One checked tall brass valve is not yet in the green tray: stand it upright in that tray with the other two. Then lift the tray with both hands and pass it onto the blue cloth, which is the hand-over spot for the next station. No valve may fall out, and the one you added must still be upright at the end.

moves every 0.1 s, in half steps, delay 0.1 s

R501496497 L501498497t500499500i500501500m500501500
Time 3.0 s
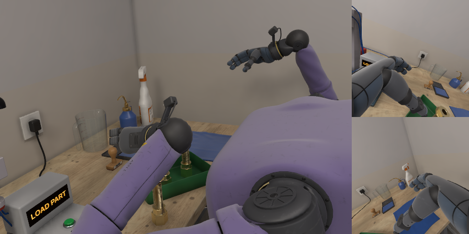C519 R549557529420554475471501596082t517489604i526592607m507592607e630599523 L470580436499548588600502500083t517511604i526408607m507408607e457596343

L501500491500504500500t500489501i500512500m500512500
L500504481498510501500
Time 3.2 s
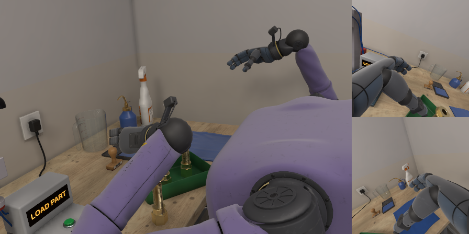C519 R549557529420554475471501596082t517489604i526592607m507592607e630599523 L470580436500548588600502499083t517510605i526409607m507409607e457596343

L497510467498518501500t500487501i500511500m500511500
L495514455498526501500t500494500i500504500m500504500
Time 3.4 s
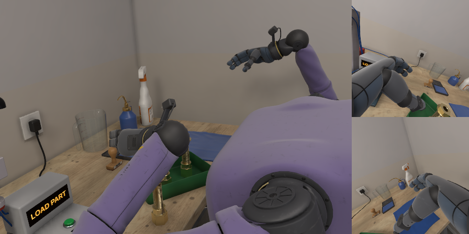C519 R549557529420554475471502596082t517489604i526592607m507592607e630599523 L470581433504549587600502494067t517501605i526419607m507419607e457597340

L496518451496530499500t500495500i500505500m500505500
L498518450496532499500t500496500i500503500m500501500
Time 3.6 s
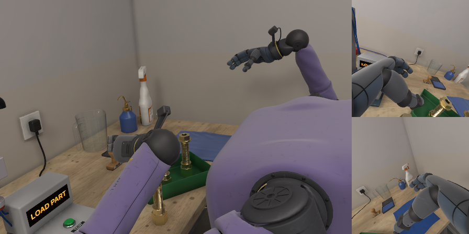C519 R549557529420554475471502596082t517489604i526592607m507592607e630599523 L469583428513550586599502483060t517497606i526421607m507421607e459599330

R501498497 L498522450496532501500t500489500i500508500m500504500
L498526452496532501500t500496500i500503500m500501500
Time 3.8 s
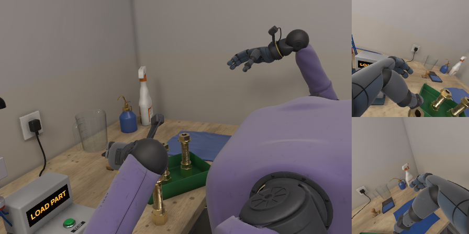C519 R549557529420554475471501596082t517489604i526592607m507592607e630599523 L469585423524551582596501471055t517494606i526423607m507423607e462599319

L501532460498532501500t500502500i500501500m500501500
L501540466497530499500
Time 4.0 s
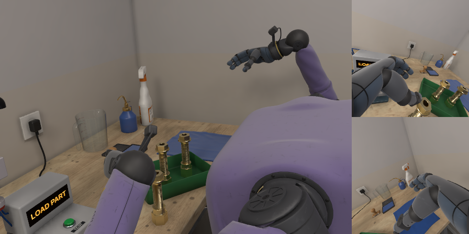C519 R549557528420554475471501596082t517489604i526592607m507592607e630599523 L469589418534553578592501460049t517490606i526426607m507426607e467599308

L503546478496528499500
L507550491498524501500
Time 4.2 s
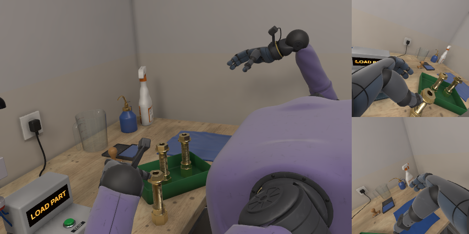C519 R549557528420554475471501596082t517489604i526592607m507592607e630599523 L469594415542553573586500450052t517493606i526425607m507425607e471598301

L508546499498518501500
L508534504498510501500e501504502
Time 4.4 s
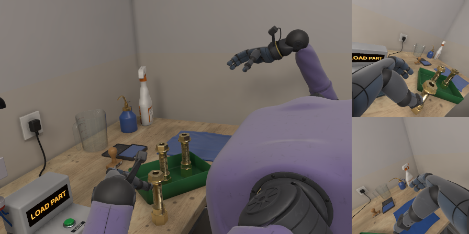C519 R549557528420554475471502596082t517489604i526592607m507592607e630599523 L470600414548554569582500443053t517494606i526425607m507425607e473599298

L508518504e499502503
L503504501500502500500
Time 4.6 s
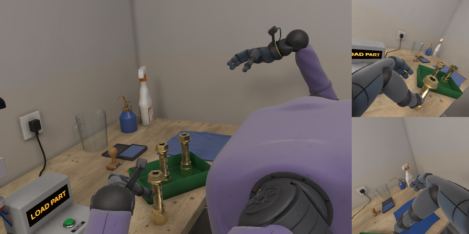C519 R549557528420554475471502596082t517489604i526592607m507592607e630599523 L471603415550554567580500440053t517494606i526425607m507425607e474600298

hold
L501498497
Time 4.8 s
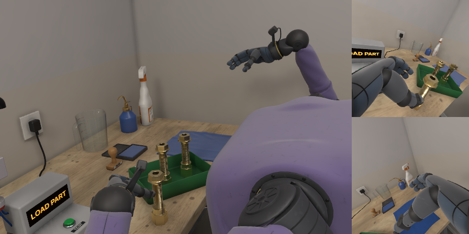C519 R549557528420554475471501596082t517489604i526592607m507592607e630599523 L471603415551554567580500439053t517494606i526425607m507425607e474600298

Lt500499500i500501500m500501500
L505504502t500495500i500505500m500505500
L508516510
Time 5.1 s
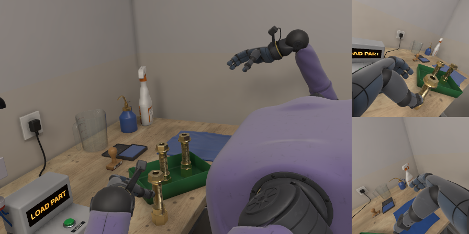C519 R549557528420554475471501596082t517489604i526592607m507592607e630599523 L471603415551554567580500439053t517494606i526425607m507425607e474600298

L513528519t500495500i500505500m500505500
L521534529t500496500i500505500m500505500
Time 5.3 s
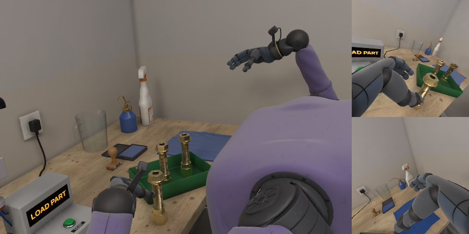C519 R549557528420554475471501596082t517489604i526592607m507592607e630599523 L472605416551554567580500440046t517491606i526429607m507429607e473601299

L527530535t500496500i500505500m500505500
L530522538t500496500i500505500m500505500
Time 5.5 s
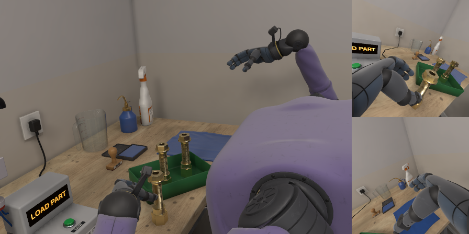C519 R549557528420554475471501596082t517489604i526592607m507592607e630599523 L474609419551554567580500439042t517489606i526432607m507432607e473605302

L528512533t500496500i500506500m500506500
L521506524t500496500i500506500m500506500
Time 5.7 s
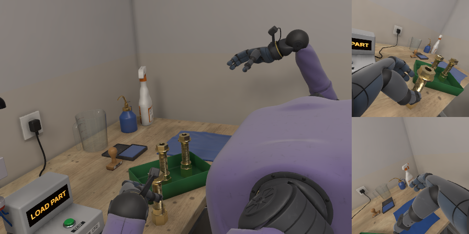C519 R549557528420554475471502596082t517489604i526592607m507592607e630599523 L477612424551554567580500440036t517486606i526435607m507435607e471610307

L513500514t500496500i500506500m500506500
Lt500496500i500501500m500506500
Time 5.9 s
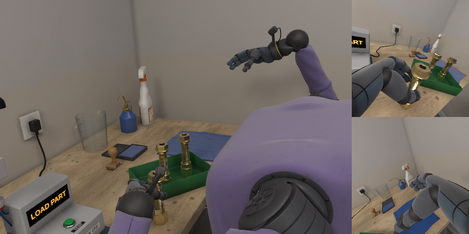C519 R549557529420554475471502596082t517489604i526592607m507592607e630599523 L479613427551554567580500440030t517484606i526438607m507438607e471612311

Lt500496500m500506500
Lt500495500m500506500
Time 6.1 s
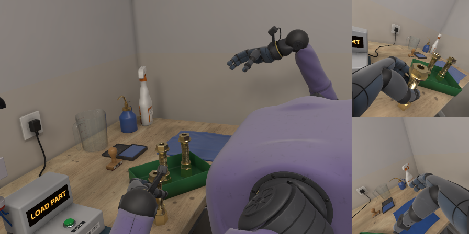C519 R549557529420554475471502596082t517489604i526592607m507592607e630599523 L480613428551554567580500440025t517482606i526441607m507441607e470613312

Lt500495500m500504500
Lt500495500m500501500
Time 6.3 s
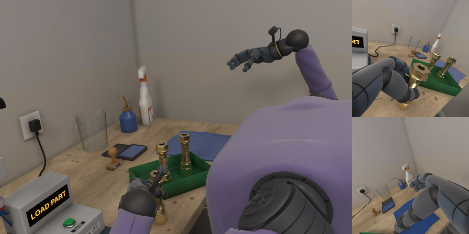C519 R549557528420554475471501596082t517489604i526592607m507592607e630599523 L480613427551554567580500440022t517479606i526441607m507442607e470613312

Lt500495499i500506498m500504499
Lt501484495i500514495m500509497
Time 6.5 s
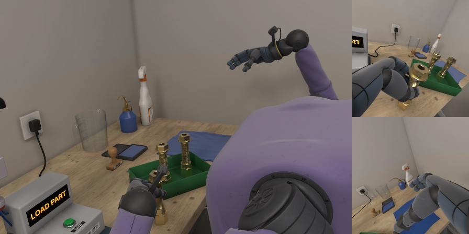C519 R549557528420554475471501596082t517489604i526592607m507592607e630599523 L480613427551554567580500440021t517478606i526441607m507441607e470613312

Lt502474489i500521490m500513495
Lt503472488i500522490m500513495
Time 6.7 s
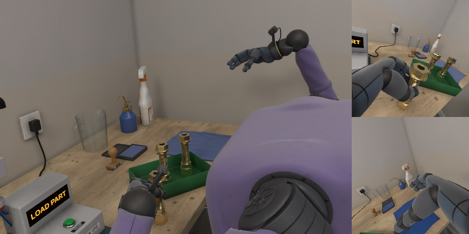C519 R549557528420554475471501596082t517489604i526592607m507592607e630599523 L480613427551554567580500440018t517477606i526443607m507443607e470613312

Lt503471488i500522490m500513495
hold
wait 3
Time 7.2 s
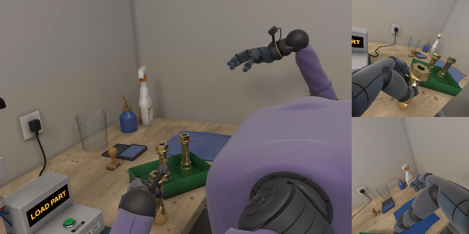C519 R549557529420554475471502596082t517489604i526592607m507592607e630599523 L480613427551554567580500440017t517476605i526444606m507444606e470613312

hold
L503498497
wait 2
L501496497
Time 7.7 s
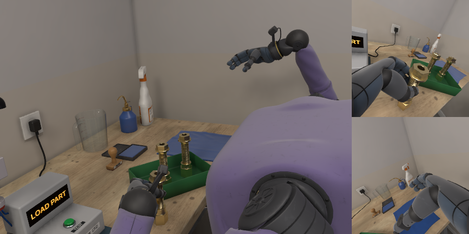C519 R549557529420554475471502596082t517489604i526592607m507592607e630599523 L480613427551554567580500440017t516476605i526444606m507444606e470613312

L503482497
L501464497
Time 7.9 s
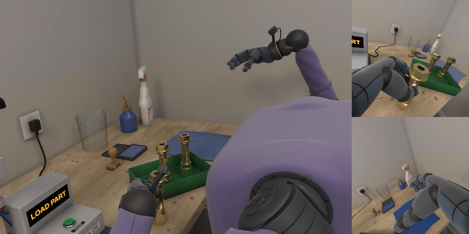C519 R549557529420554475471502596082t517489604i526592607m507592607e630599523 L480613427551554567580499440017t516476605i526444606m507444606e470613312

L500442506
L495428516
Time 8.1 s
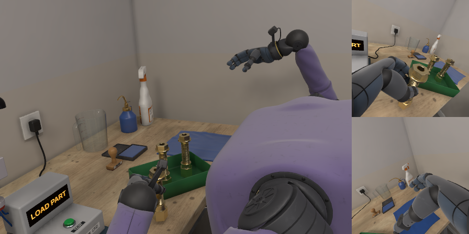C519 R549557528420554475471501596082t517489604i526592607m507592607e630599523 L480609427551554567580499440017t516476605i526444606m507444606e469612312

L489434536t506471487
L483450555
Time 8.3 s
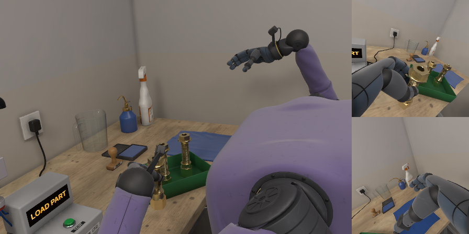C519 R549557528420554475471501596082t517489604i526592607m507592607e630599523 L479601430551554567580500440017t516476605i526444606m507444606e466609316

L481472568
L479488573e480496577
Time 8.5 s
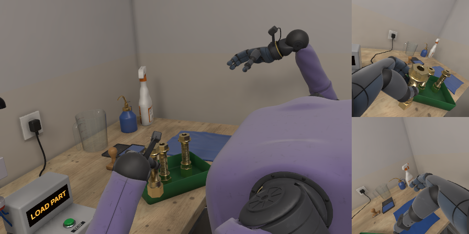C519 R549557529420554475471501596082t517489604i526592607m507592607e630599523 L477597437551554567580500439017t516476605i526444606m507444606e463607324

L479496573e487496572
L479496573e491498573
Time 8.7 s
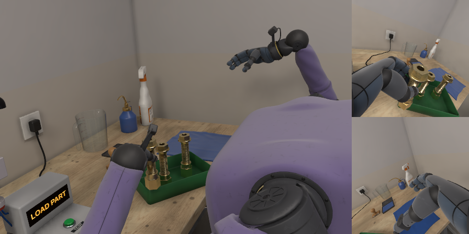C519 R549557529420554475471502596082t517489604i526592607m507592607e630599523 L475597446551554566580499439017t516476605i526444606m507444606e461607333

L477496574e496498573
L477498574e499496570
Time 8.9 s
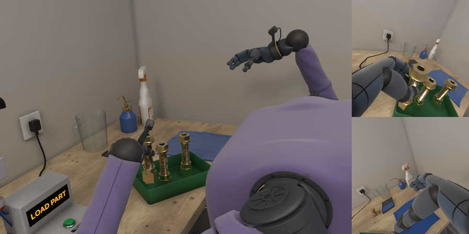C519 R549557529420554475471501596082t517489604i526592607m507592607e630599523 L473597455551554566579499439017t516476605i526444606m507444606e460607341

L479496569e501492565
L483496561e503492558
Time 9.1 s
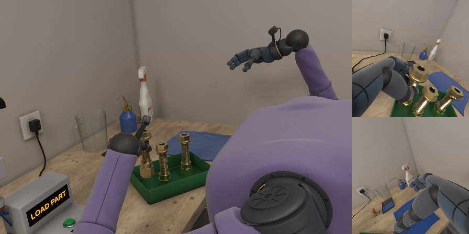C519 R549557529420554475471502596082t517489604i526592607m507592607e630599523 L470598463551555566579499439017t516476605i526444606m507444606e460606349

L486494545e503492546
L491496529e502494529
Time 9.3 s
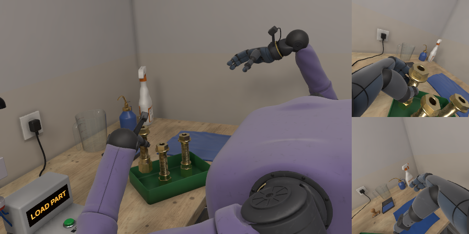C519 R549557529420554475471502596082t517489604i526592607m507592607e630599523 L468598470551555566579499439017t516476605i526444606m507444606e460605356

L496494512
hold
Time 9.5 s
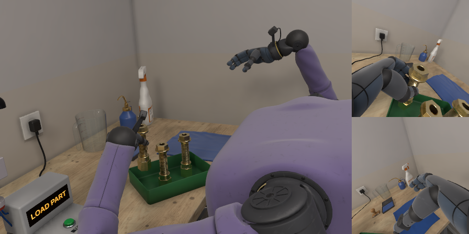C519 R549557529420554475471502596082t517489604i526592607m507592607e630599523 L467598473551555566579500439017t516476605i526444606m507444606e460605359

hold
hold
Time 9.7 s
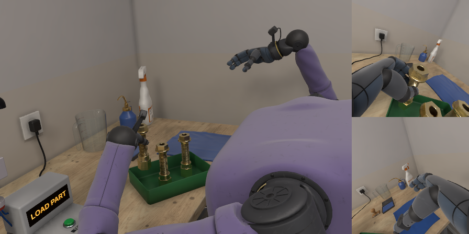C519 R549557529420554475471502596082t517489604i526592607m507592607e630599523 L467597473551555567579500439017t516476605i526444606m507444606e460604360

hold
L501496496
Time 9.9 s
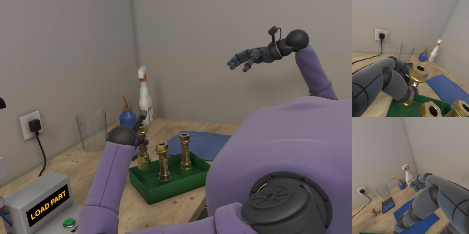C519 R549557529420554475471501596082t517489604i526592607m507592607e630599523 L467598473551554567580500439017t516476605i526444606m507444606e460604360

hold
L500494494
hold
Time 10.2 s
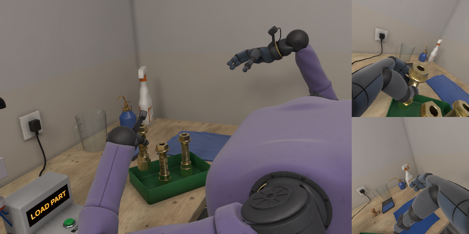C519 R549557529420554475471502596082t517489604i526592607m507592607e630599523 L467598473551554567580500439017t516476605i526444606m507444606e460605360

hold
hold
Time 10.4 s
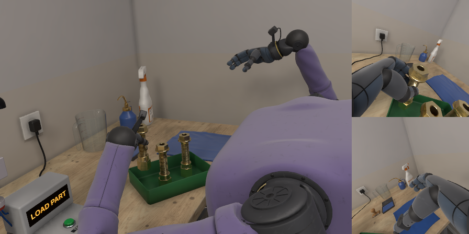C519 R549557529420554475471502596082t517489604i526592607m507592607e630599523 L467598473551554567580500440017t516476605i526444606m507444606e460605359

L501506496499500503500
L502520495495500504500
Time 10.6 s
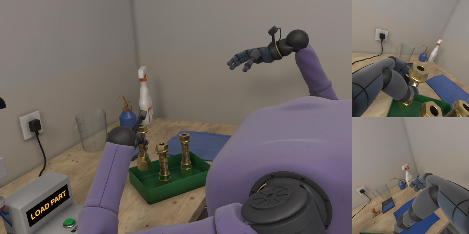C519 R549557529420554475471502596082t517489604i526592607m507592607e630599523 L467598473551554567580500440017t516476605i526444606m507444606e460605359

L502536493495500504500
L502542493495500504500
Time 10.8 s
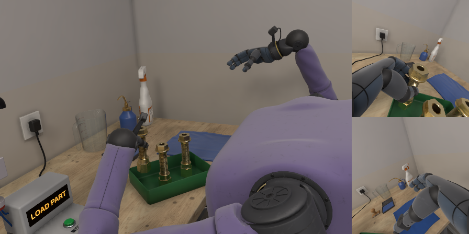C519 R549557529420554475471502596082t517489604i526592607m507592607e630599523 L467600473550557566580500440017t516476605i526444606m507444606e461605359

L502542495
L501532497
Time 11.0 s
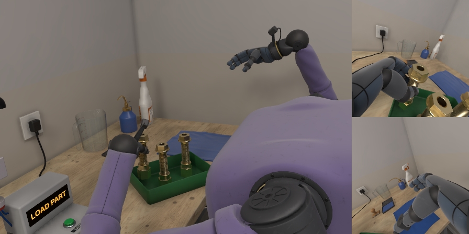C519 R549557529420554475471502596082t517489604i526592607m507592607e630599523 L467606472549559564580500440017t516476605i526444606m507444606e461608358

L501522496t506471487i500520490
L501512496
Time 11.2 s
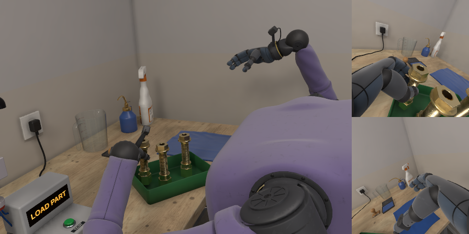C519 R549557529420554475471502596082t517489604i526592607m507592607e630599523 L467610472549559564580500440017t516476605i526444606m507444606e462610358

hold
hold
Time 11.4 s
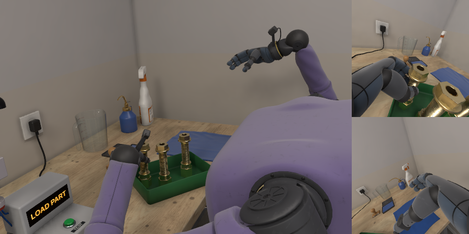C519 R549557529420554475471502596082t517489604i526592607m507592607e630599523 L467612472549559564580500440017t517476605i526444606m507444606e462611357

R499502496504496501500t500505501i500494500m500494500 L501500497t504477492i500516493m500509497
R494508494511492501500t500511501i500488500m500488500 Lt501492498i500505498m500503499
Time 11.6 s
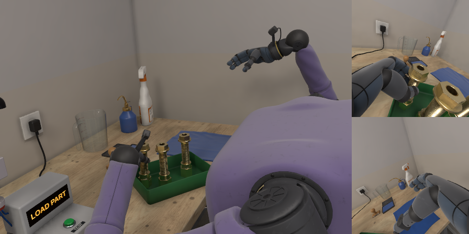C519 R549557529420554475471501596082t517489604i526592607m507592607e630599523 L467612472549559564580500440017t517476605i526444606m507444606e462611357

R487512494515490499500t500511501i500488500m500488500 Lt500501500i500499500m500499500
R485514493518486498500t500513500i500488500m500488500 Lt500503500i500497500m500497500
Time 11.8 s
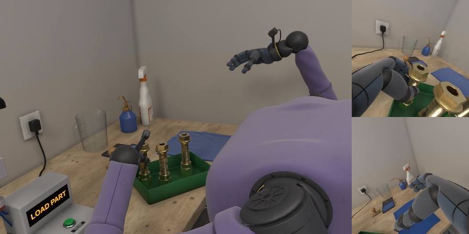C519 R549558528420555474468498595076t517494605i526586607m507586607e630601523 L467612472549559564580500440018t517477605i526444607m507444607e463611357

R484518491521484499500t500512500i500488500m500488500 Lt500505500i500495500m500495500
R482518491521484499500t500512500i500488500m500488500 L501498496t500508500i500491500m500491500
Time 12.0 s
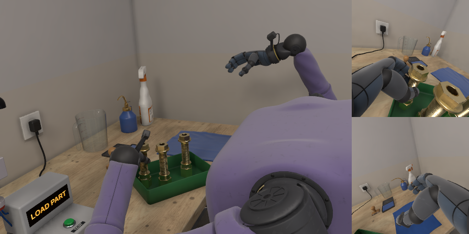C519 R547560528422557474463492593061t517502606i526579607m507579607e630602522 L467612472549559564580500440021t517478605i526442607m507442607e463611357

R482518491521484499500t500504500i500498500m500499500 L492494484t500506500m500492500
R484518491521486499500t501514499i500493499m500497500 L481490469t500503500i500497500m500496500
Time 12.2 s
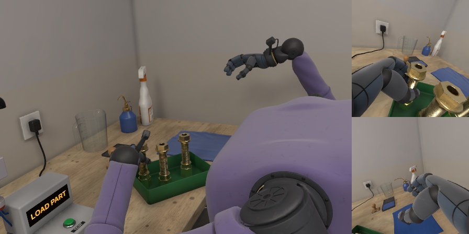C519 R545563527424560474457485589046t517509606i526571607m507571607e631604521 L467612472549559564580500440029t517482605i526437607m507437607e462611357

R484518491521486499500t500503500i500495500m500495500 L472486455502504506500m500500499e489482457
R482518491521484499500t500502500i500495500m500495500 L468484450504508511500m500502500
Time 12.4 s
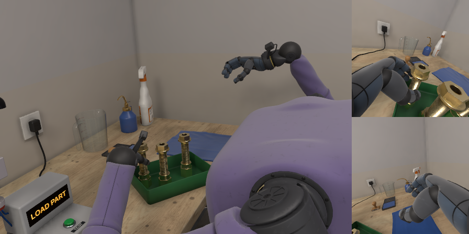C519 R543565527426562474452478585041t517513606i526570607m507570607e631606520 L465612469549559564580500440036t517485605i526433607m507433607e462611354

R484518491521484499500t500508498i500492498m500495499 L476486462505514520500i500501500
R484518491519484500500t500499500i500499500m500499500 L490490478507520525500i500501500m500501500
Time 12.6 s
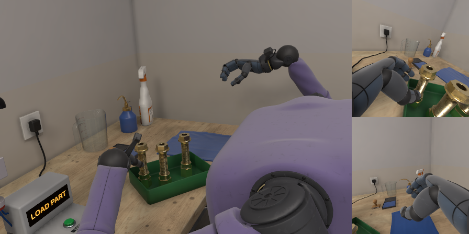C519 R541568526428564475447471580034t517516605i526566607m507566607e631607519 L461610464548560564578504437035t517485605i526434607m507434607e461608349

R484518491519484500500 L497492486507522527500
R483518489521484499500 L498492488507522527500
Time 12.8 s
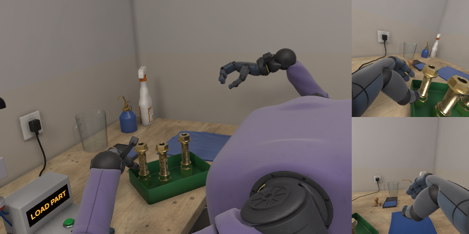C519 R539570525429566475442466574027t517520605i526563606m507563606e631608518 L460609461547563561572513432035t517485605i526435607m507435607e460607346

R483520489521484499500i500501500m500501500 L498492488510522528500
R483520489521484499500 L500492487510520528500
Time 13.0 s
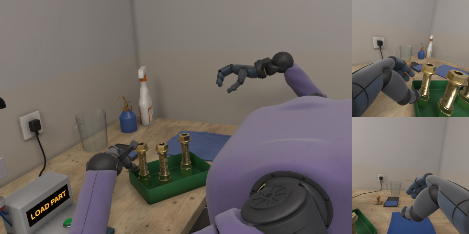C519 R537573524431569476437461567033t517516605i526564607m507564607e631609518 L459609460546566559564522426034t517485605i526435607m507435607e460606344

R483518489522484501500 L501494489507520527500
R483518489522484501500 L499492490507522527500
